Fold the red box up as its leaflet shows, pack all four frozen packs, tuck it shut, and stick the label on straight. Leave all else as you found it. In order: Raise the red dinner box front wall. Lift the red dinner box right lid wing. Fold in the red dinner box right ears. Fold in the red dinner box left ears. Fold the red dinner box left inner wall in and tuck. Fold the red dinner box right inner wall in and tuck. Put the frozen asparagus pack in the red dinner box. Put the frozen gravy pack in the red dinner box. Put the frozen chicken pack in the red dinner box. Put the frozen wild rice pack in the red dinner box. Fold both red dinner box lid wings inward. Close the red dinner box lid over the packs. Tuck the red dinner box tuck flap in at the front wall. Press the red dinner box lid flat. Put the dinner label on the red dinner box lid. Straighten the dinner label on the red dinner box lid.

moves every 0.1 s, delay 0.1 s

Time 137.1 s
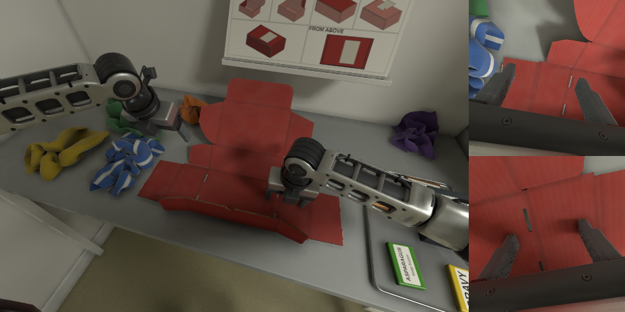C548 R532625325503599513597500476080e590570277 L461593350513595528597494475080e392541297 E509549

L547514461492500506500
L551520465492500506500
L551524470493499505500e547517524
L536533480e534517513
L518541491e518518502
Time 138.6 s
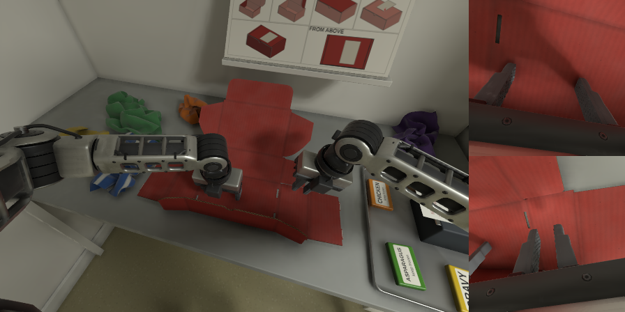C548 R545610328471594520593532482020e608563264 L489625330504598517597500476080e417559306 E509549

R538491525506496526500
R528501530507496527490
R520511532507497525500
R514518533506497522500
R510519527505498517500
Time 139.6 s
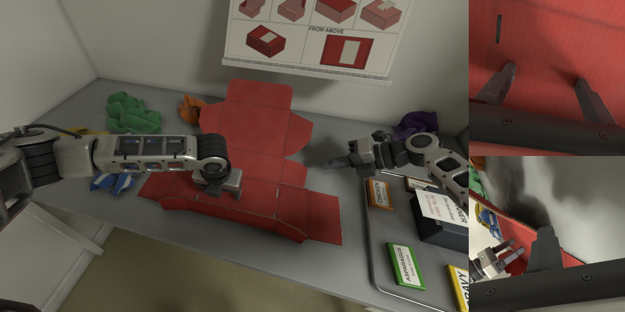C548 R561614347425561527562578496000e604569262 L489625330504598517597500476080e417559306 E509549

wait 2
R500502500
hold
R500501501
hold
R499501501
R491511504
R481523507
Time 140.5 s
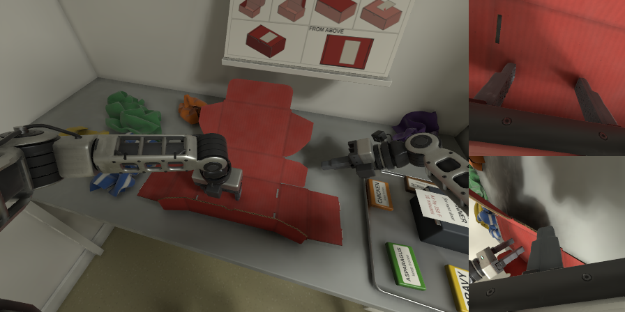C548 R560614347426561527562578496000e603570262 L489625330504598517597500476080e417559306 E509549

R471521508e485508510
R466511506e489506507
R472500492e502504493
R481494473
R480490465
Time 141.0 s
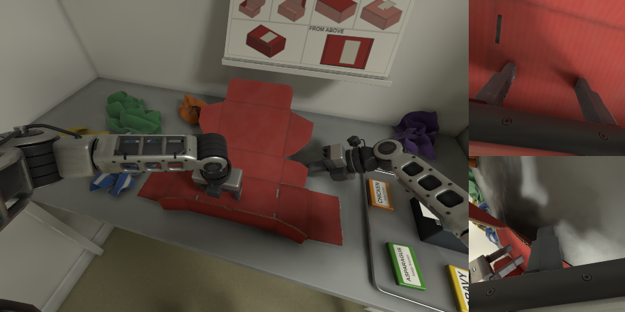C548 R546619347426561528562578496000e602573260 L489625330504598517597500476080e417559306 E509549

R473489467
R463491482
R456494495
R459497509
R464502517
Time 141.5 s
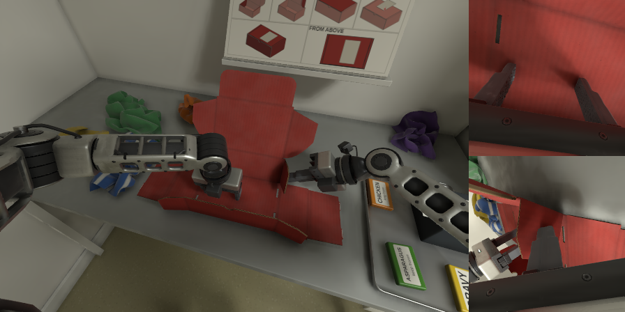C548 R530613337426561527563578496000e602574259 L489625330504598517597500476080e417559306 E509549

R476503514
R492502505
R512497488
R529492471
R537496461
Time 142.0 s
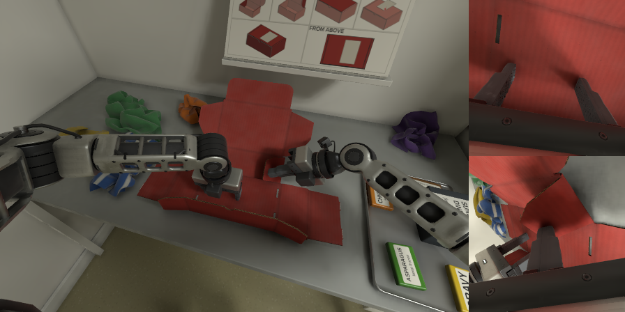C548 R525613337426561527562578496000e603574257 L489625330504598517597500476080e417559306 E509549

R536504458e532483457
R532509456
R529509453
R523509450
R515509448
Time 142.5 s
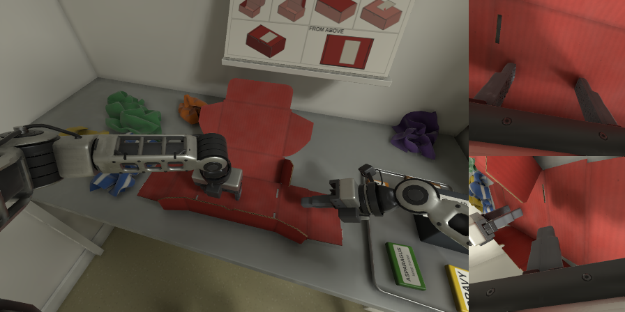C548 R543615312426561528562578496000e618563233 L489625330504598517597500476080e417559306 E509549

R500510448
R484511450
R468510470
R458508495
R468504506
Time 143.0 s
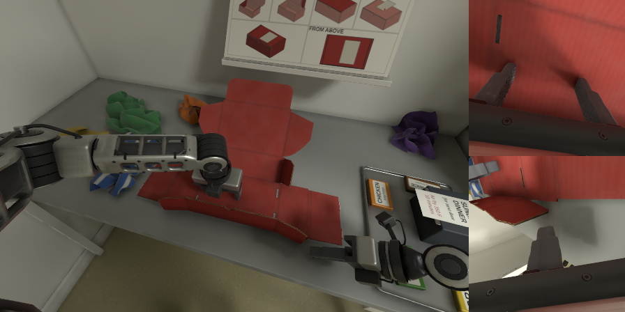C548 R536620289425561527562578496000e619561225 L489625330504598517597500476080e417559306 E509549

R488502505
R503502515
R510502533
R507499543
R499496543
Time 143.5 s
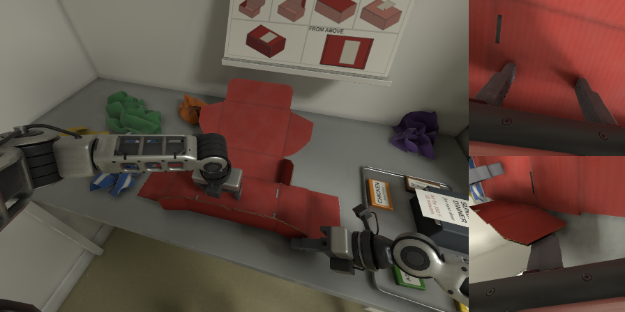C548 R532621299425561527562578496000e615567232 L489625330504598517597500476080e417559306 E509549

R484494537
R470493528
R462496513
R460500501e483515514
R472501497
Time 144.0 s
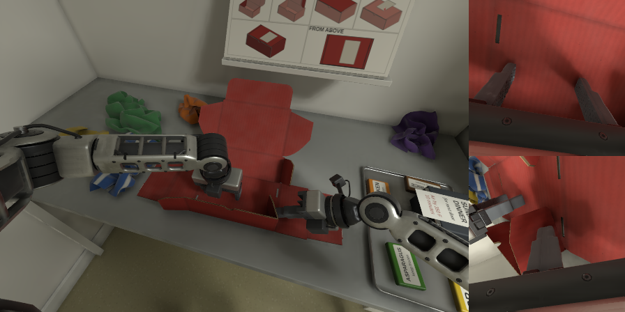C548 R519618313426561527562578496000e606577245 L489625330504598517597500476080e417559306 E509549

R491501499
R516496502499501499500
R537489505498501498517
R544477504494501490500
R541467501489501479516
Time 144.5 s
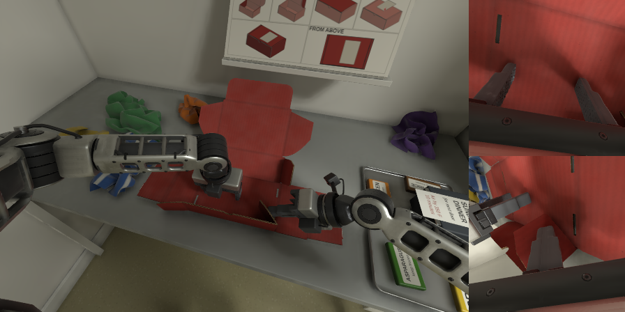C548 R524615313428564526565576493017e611571244 L489625330504598517597500476080e417559306 E509549

R530470507484500475500
R519479516481499475508
R511486528479498475500
R507488539478497475507
R501491541480497479500
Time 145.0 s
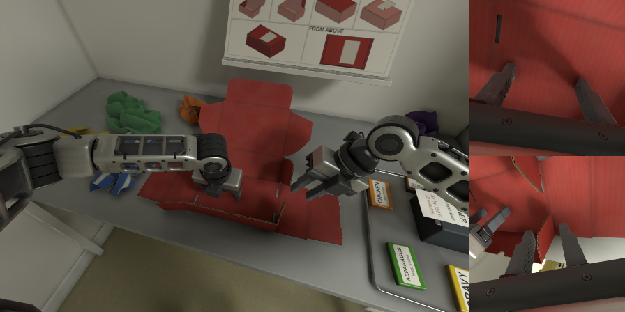C548 R537601324469595495593529476040e601561274 L489625330504598517597500476080e417559306 E509549

R496495537485498484500
R494498534488498487500
R494498534489498488500
R496498523493499491500
hold
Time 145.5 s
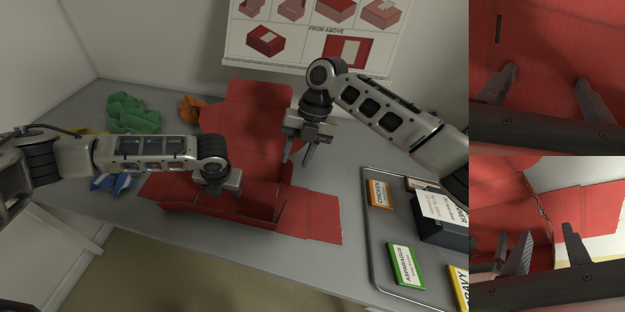C548 R535599341491596473597502476040e577551295 L489625330504598517597500476080e417559306 E509549

R501501502
R500502502
hold
R500503501
R500517502497500501500
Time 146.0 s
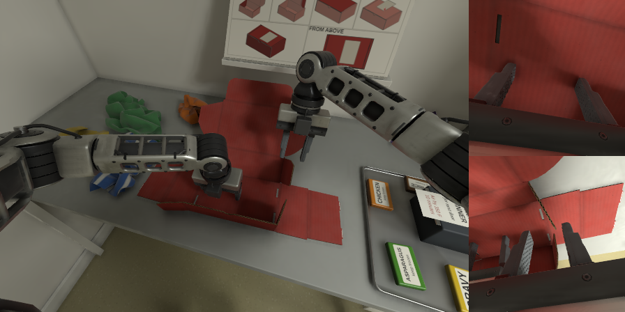C548 R535599342493596473597500476040e576551295 L489625330504598517597500476080e417559306 E509549

R499536502494500501500
R496542492494500501500
R493536480497500501460
R492522484
R490508495
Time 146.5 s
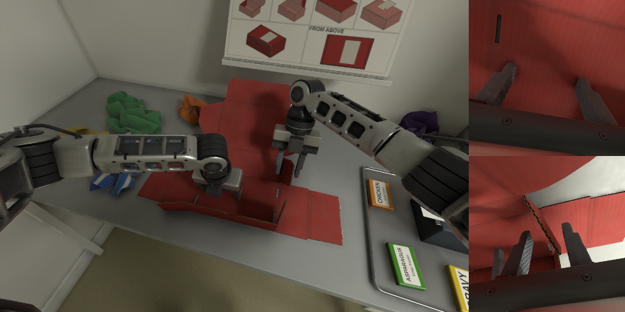C548 R533616336492594466597500476017e573559293 L489625330504598517597500476080e417559306 E509549

R494502501 L499510500
Re498497502
hold
L499510500499500500500
hold
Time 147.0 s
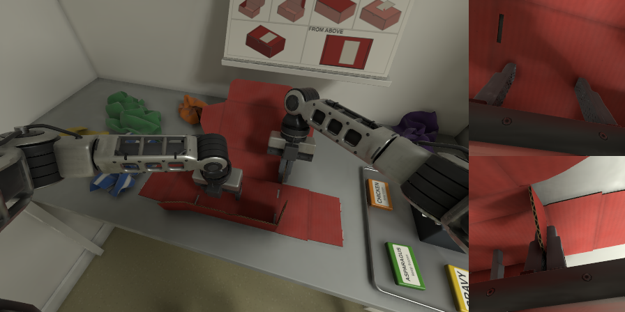C548 R531616336492594467597500475002e572559293 L489625330504598517597500476079e417559306 E509549

hold
R496505498506499499500
R495508495513498497500
R494510494516498497500
R494511493515498498500
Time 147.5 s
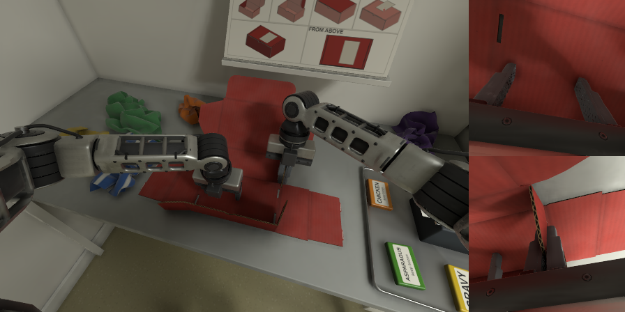C548 R530617335497599484597499475003e579561290 L489625330504598517597500476079e417559306 E509549

R494513493514498498500
R494515493513498498500
R494517494512498498500
R495519495511498498500 L498506500
R495520497507498500500 L497488500
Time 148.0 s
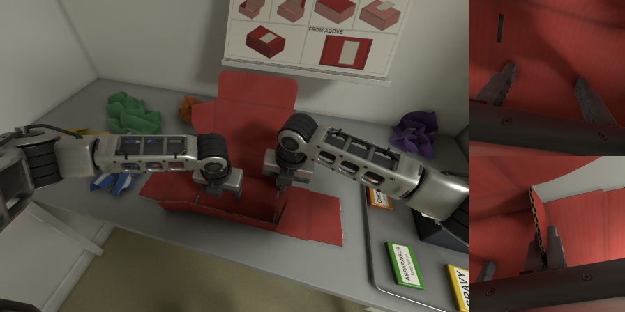C548 R529620331504599512597499475003e586565284 L489625331504598517597500476080e417559306 E509549

R497520499 L496467500
R499516499 L494453502498496496500e486478504
L490452501496492493500
L480454500493488488500
L472457499491484485500
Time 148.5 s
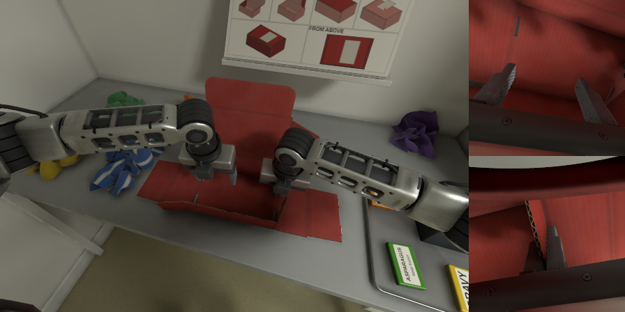C548 R528623331503599515597500476003e586566282 L483602330513598512598488487080e406549305 E509549

L468469499489481485500
L469482499486479486500
L471493498482477488500
L473499498478475490503
L475501498476475491500
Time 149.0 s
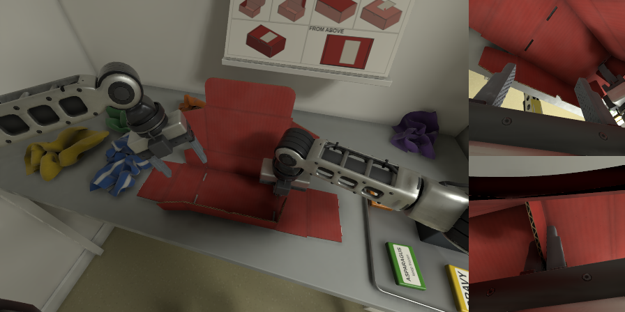C548 R528623331503599515597500476002e586566282 L467592328536593495588468535083e388545290 E509549

L475501498476475491496
L476501498477475491500
L477502498477475491500
L477504499477475491500
L478505499476475492500
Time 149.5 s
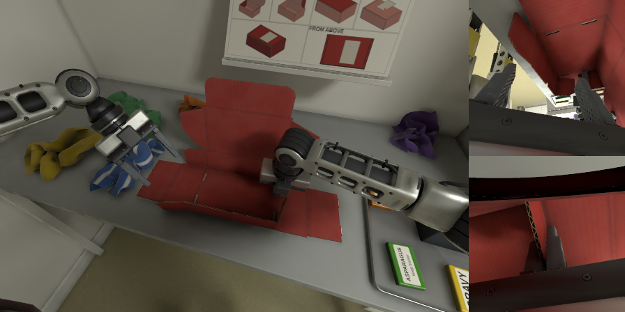C548 R528623331503599515597500476002e586566282 L454593326559578479554482582079e380543280 E509549

L479506500476475492500
L481507501479477492500
L488505501487486495500
hold
hold
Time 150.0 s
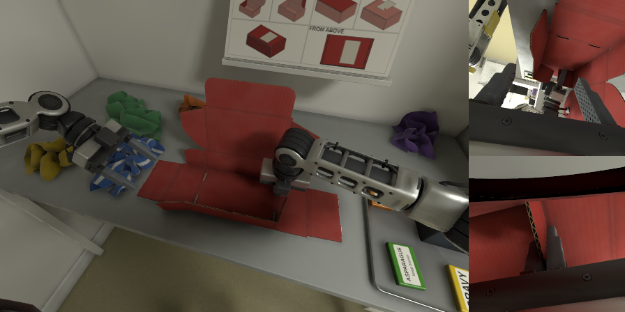C548 R528623331503599515597500476002e586566282 L446595326574564479524505597079e377542274 E509549

L501501501500500500500
hold
L502504500
R501510500 L512516498e503504504
R501511500 L523529495e506510507
R501511501 L524536495500499500500e508515508
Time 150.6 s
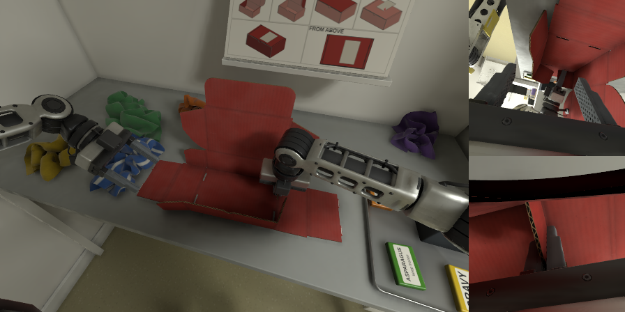C548 R528624331503599515597500476003e586567282 L451602324574564479524505597079e378544276 E509549

L520540496
R501509501 L515542497
L511541498
L506531500
L502519500
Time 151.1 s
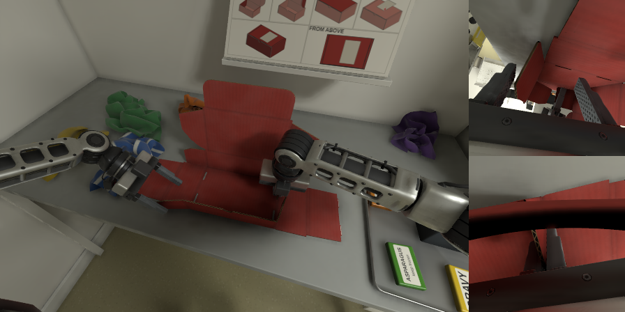C548 R528624331503599515597500477003e586567282 L459622322574564479523505597079e384554279 E509549

L500509501
L499504501500500501481
L500504504
L501504508499500501477
L502504510
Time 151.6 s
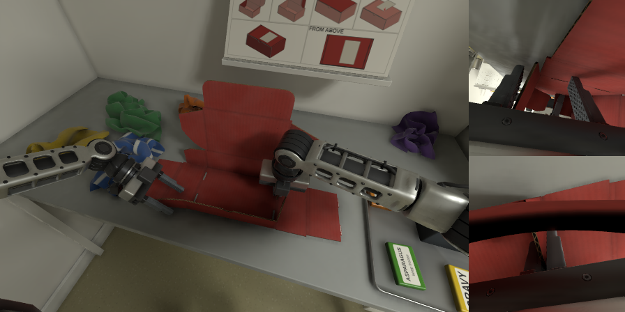C548 R528624331503599515597500477002e586567282 L459623324574564480523503597046e385556280 E509549

L502504510499500501482
L502504511
L502504511
hold
L501503505499499501530
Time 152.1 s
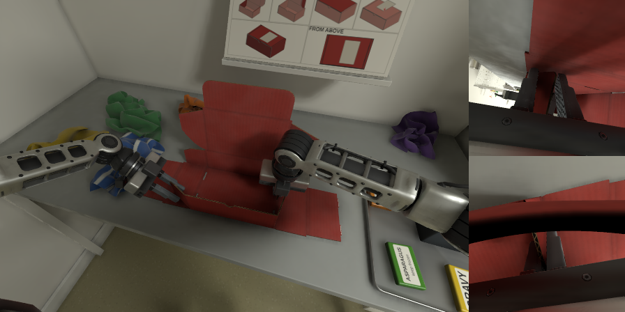C548 R528624331503599515597500477002e586567282 L460623329574564480523504597024e388558283 E509549

L508498510
L517494516499500501540
L523491521500500500530
L524492522500500500514
L525492514
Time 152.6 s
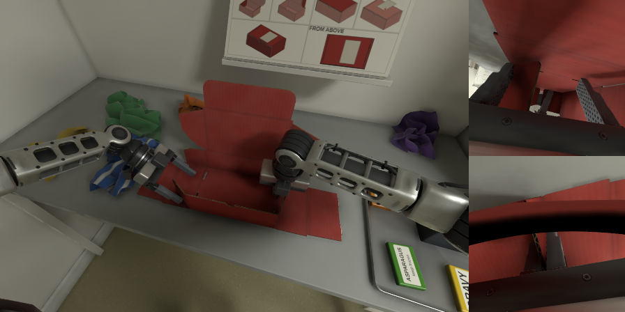C548 R528624331503599515597501476003e586567282 L468621337574564479524504597093e395559290 E509549

L527493504500499500507e509499510
L529493496e505498506
L527494492
L517497494
L503498499500499499483
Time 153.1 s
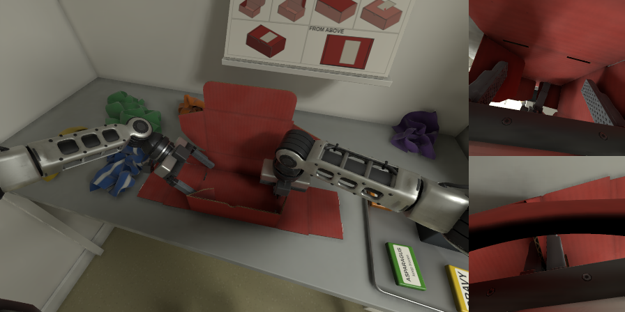C548 R528625331503599515597501476003e586567282 L480618335574564479523504597099e398559293 E509549

L483490503
L466480506500500500477
L459475507
L460474508
L461474510
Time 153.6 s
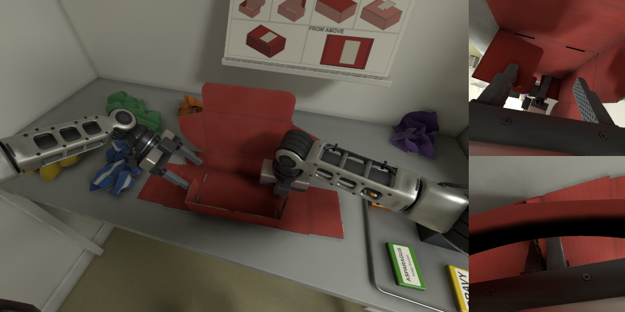C548 R528625331503599515597500476002e586567282 L466609337574564480523504597075e389553288 E509549

L464476510499500500500
L478485506
hold
L500501501
L500501501
